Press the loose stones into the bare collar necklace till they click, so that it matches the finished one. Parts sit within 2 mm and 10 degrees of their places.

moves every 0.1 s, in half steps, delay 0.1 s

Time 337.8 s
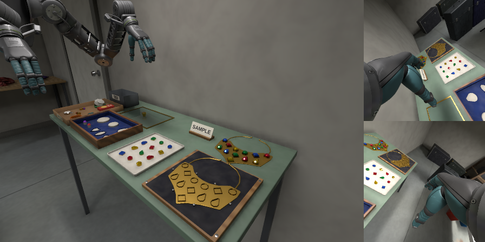C522 R392527385501600500572500431096t515488623i521606624m504606625r487607622e309534370 L455513459501600499428501569096t515512623i521394624m504394625r487393622e388514534

hold
B502500495
B506500482
B511500465
B515500449
B519501439
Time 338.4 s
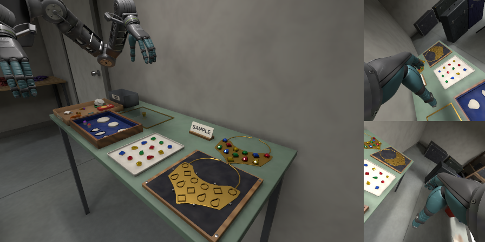C522 R391527377501600500567500426096t515488623i521606624m504606625r487607622e308534369 L458513446501600499433501574096t515512623i521394624m504394625r487393622e394514528

B520503434
B520503435
B518503441
B514504452
B510503467
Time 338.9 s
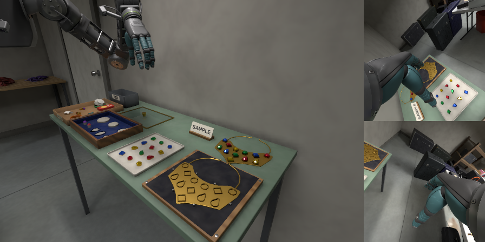C522 R382527353501600500548500412096t515488623i521606624m504606625r487607622e299534365 L464513405500600499452501588096t515512623i521394624m504394625r487393622e421514499

B505501485
hold
hold
hold
hold
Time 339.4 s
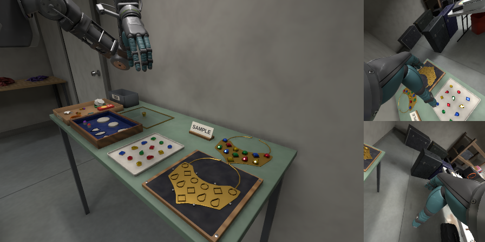C522 R381527350501600500545500410096t515488623i521606624m504606625r487607622e298534364 L464513398500600499456501590096t515512623i521394624m504394625r487393622e427514491

hold
R500508500e500508500 L500508500e500506500
R500522500e500522500 L500522500e500522500
R500536500e500536500 L500536500e500536500
R500548500e496544501 L500548500e496544501
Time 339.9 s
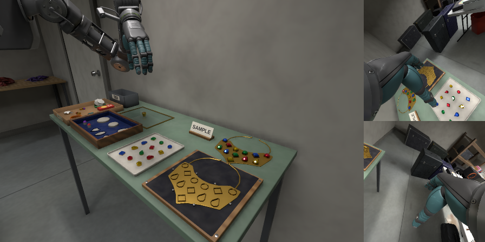C522 R381530350501600500545500410096t515488623i521606624m504606625r487607622e297536364 L464517398500600499456501590096t515512623i521394624m504394625r487393622e427516491

R500552500e494546503 L500552500e494546503
R499546501e497544500 L500546500e497544500
R500542500e500542500 L500540500e500542500
R501540499e500542500 L500540500e500540500
R500534500e504540499 L500534500e504538499
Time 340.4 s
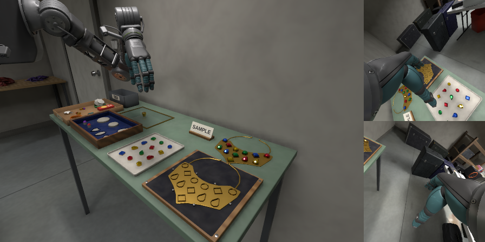C522 R381543350501600500544500410096t515488623i521606624m504606625r487607622e297548365 L464530398500600499456501590096t515512623i521394624m504394625r487393622e426528491

R500520500e508530497 L500520500e508530497
hold
hold
hold
hold
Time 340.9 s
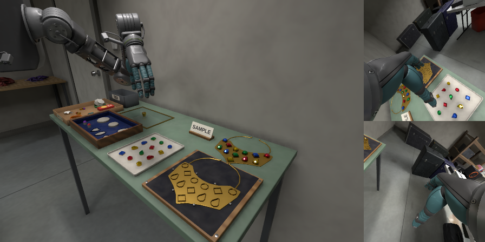C522 R381546350501600500544500410096t515488623i521606624m504606625r487607622e298554364 L464533398501600499456501590096t515512623i521394624m504394625r487393622e427534491

hold
Lm500501500
Li498500500m500515500r500508501
Li496500500m500547485r500538496
Li495500500m501556465r502563471
Li496500500m502544453r502555450
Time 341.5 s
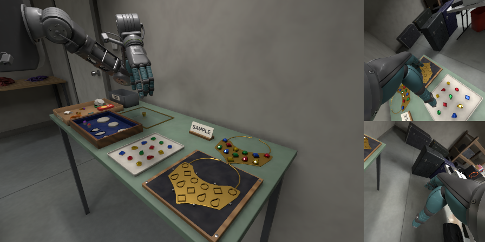C522 R381547350501600500544500410096t515488623i521606624m504606625r487607622e298554364 L464533398500600499456501590087t515512623i518395624m504426619r487417621e427534491

Lm502519463r503530453
Lr501506471
Lr500500490
Lm500500498r500499495
L500502500500498500500t500489501i500516500
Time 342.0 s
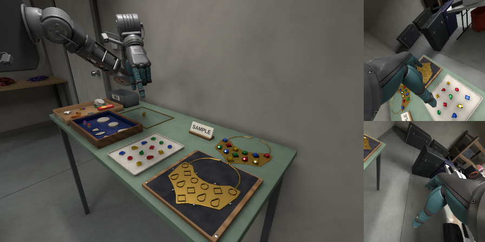C522 R381547350501600500544500410096t515488623i521606624m504606625r487607622e298554364 L464533398500600499456501590072t515512623i515395624m506456575r490460568e427534491

L501502501500496500500i500517499
L501506504500492500500t500487501i500515496
L501510507500488500500t500490497i500514483
L501520510500482500500t500489491i501511485
L503530511500476500500t501487483i501510488
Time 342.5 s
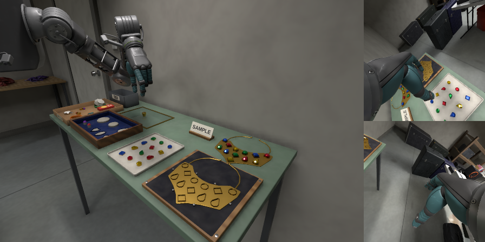C522 R381547350501600500544500410096t515488623i521606624m504606625r487607622e298554364 L465535399500600499449501586043t515496623i515420615m506456574r490460566e425535491

L504538513500472500500t500490485i501508497
L504544513501472499500t501489490i501505499
L503548514501474499500t500494498
L504552516500472500500t501486497i502513495m500500498r500500498
L506556514500472500500t501497499i500501500m500501500r501500500
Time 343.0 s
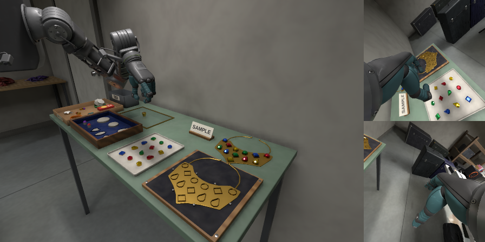C522 R381547350501600500544500410096t515488623i521606624m504606625r487607622e298554364 L466547403501600500429501570023t516480607i517429607m506456574r490460566e417538494

L504558513500472500500r500500501
L503560514500472500500t500500499i500499501m500500501r500500501
L503564514500472500500t500501501i500498501
L504568516500474500500
L506568514500474500500t500501501i499497501
